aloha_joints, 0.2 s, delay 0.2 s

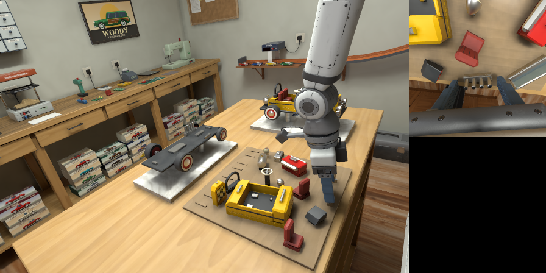R joints 20 25 143 -15 21 -19, 319 -116 44, -17 -4 -98, 24 -97 -1, 70. Torso joints 543. Camera 213 403 451, 62 -66 -43, -77 -62 -15
[0.347, 0.438, 2.500, -0.263, 0.365, -0.339, 0.64, 0.543]

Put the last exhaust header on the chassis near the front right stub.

[0.349, 0.503, 2.498, -0.316, 0.303, -0.282, 0.64, 0.543]
